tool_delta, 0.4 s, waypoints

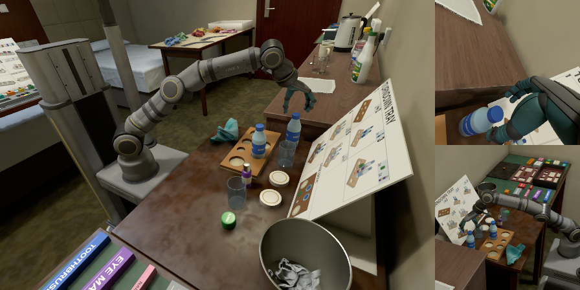R 247 332 651, 0 100 0, 99 0 11, 59, tips 13 3 105, 18 75 105, 3 75 105. Base. Camera 481, -4 58 81, 100 7 0

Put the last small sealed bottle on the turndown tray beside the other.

R499501509500500500494t500503500i500494500m501496500 B500500500
